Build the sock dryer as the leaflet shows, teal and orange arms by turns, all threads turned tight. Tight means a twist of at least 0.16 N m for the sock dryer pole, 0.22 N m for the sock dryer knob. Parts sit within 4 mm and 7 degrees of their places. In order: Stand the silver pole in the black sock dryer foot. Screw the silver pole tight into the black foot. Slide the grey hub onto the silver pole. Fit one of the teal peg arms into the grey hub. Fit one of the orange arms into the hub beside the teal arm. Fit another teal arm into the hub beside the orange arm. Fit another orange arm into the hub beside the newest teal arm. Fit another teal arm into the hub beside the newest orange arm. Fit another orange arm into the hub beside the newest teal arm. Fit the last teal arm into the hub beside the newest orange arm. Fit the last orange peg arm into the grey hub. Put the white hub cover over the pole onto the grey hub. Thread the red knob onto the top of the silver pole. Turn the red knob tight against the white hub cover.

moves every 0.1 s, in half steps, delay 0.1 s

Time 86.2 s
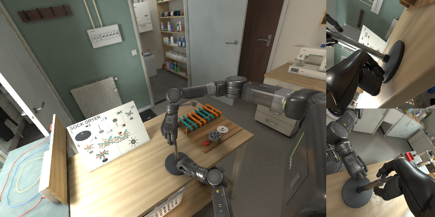C535 R495643382500600500466500406025t515527624i523567625m506567625r490540566l478539560e575596413 L497687368436574518537551423000t521456580i517449625m506457575r490460566l478462560e530667261

hold
R499498497
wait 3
R499500502500504500500t500503500i500497500m500497500
R499500502500516500500t500504500i500496500
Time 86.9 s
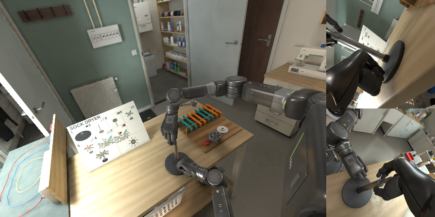C535 R495642382500600500466500406025t515527624i523567625m506567625r490540566l478539560e575596413 L497687368436574518537551423000t521456580i517449625m506457575r490460566l478462560e530667261

R500500500500550500500i500496500m500496500
R498500499502586501500i500499500m500500501
R498498499500596500500t501517495i499493498m500493498r500500498l501500498e559464529
R498498499499592502500t504532486i498485494m499485493r500500497
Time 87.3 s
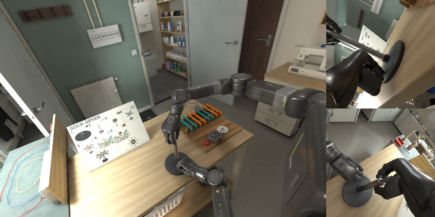C535 R495643382500600501432501427018t515530624i523563625m506564625r490540566l478539560e582595417 L497687368436574519537551423000t521456580i517449625m506457575r490460566l478462560e530667261

R498498499499584502500t505538480i497481492m499480490l501500497 Li500499500
R496498498499580502500t505534483i498484494m499482491r500500497e513460505
R496498498498578499500t504532484i497483494m499481491r500500497l501500497
R498498499498580499500t503528487i498485495m499483492e489472495
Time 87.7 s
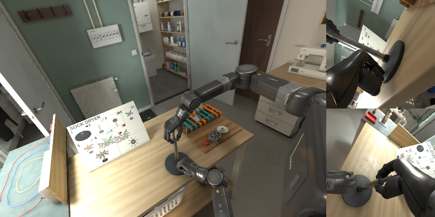C535 R495643382500600501403500476012t515535623i524561624m507564625r490540562l479539557e589587420 L497687368436574518537551422000t521456580i517449625m506457575r490460566l478462560e530667261

R498498499500586500500t503524490i498487496m499486494r500500497l500501498
R497498501500594500500t502519492i498490496m499488495l500500498
R497498501500602500500t502515494i498492497m499490496r499500497l500500498e436496471
R497498501500610500500t501512496i498494498m500492497l500501498
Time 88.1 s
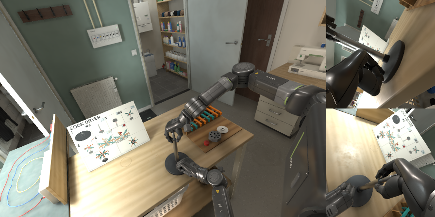C535 R495643381500600500406500535013t516535623i524562625m506564625r491540559l479540554e584583418 L497687368436574519537551423000t521456580i517449625m506457575r490460566l478462560e531666261

R497498501501618498500t500511497m500491497r500501498l500501498e409498448
R499498502500622500500t500515495i499491497m500490496
R501498503501620498500t501517494m500489495l500501499e412494435
R502500501501620498500t501518494i498490497r499501499e419474429
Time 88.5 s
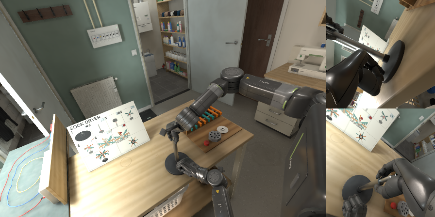C535 R494643381499600500461500592014t516534624i524561625m506563625r490541557l479540552e568584409 L497687368436574519537551423000t521456580i517449625m506457575r490460566l478462560e531667261

R502498501501596498500i498491497m499489496e439468439
R504496502501550498500
Rr500502499
R506498502500502500500
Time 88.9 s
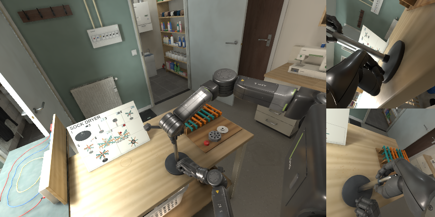C535 R494643382500600500513500599013t516534624i524561625m506563625r490542556l478541551e556580398 L497687368436574519537551423000t521456580i517449625m506457575r490460566l478462560e531667261

Rt499516495i498492498m500491496
Rt499514495
Ri498493498m500492497
R503498499498492499500t499510497i499495498m500494498
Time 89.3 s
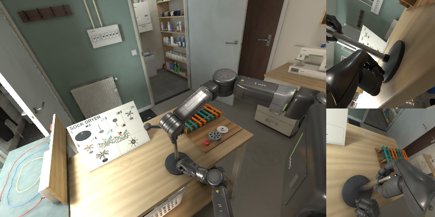C535 R494643382499600501514500599014t517533624i524562625m506562625r490543556l478541551e556580398 L497687368436574519537551422000t521456580i517449625m506457575r490460566l478462560e531667261

R503498499498452499500t500503499i500498499m500498499
R502498501498408499500t500499500i500501500m500501500e555478549
R502498501500384500500t500499500i500501500
R503498499500376500500t499498500i500502500m500502500
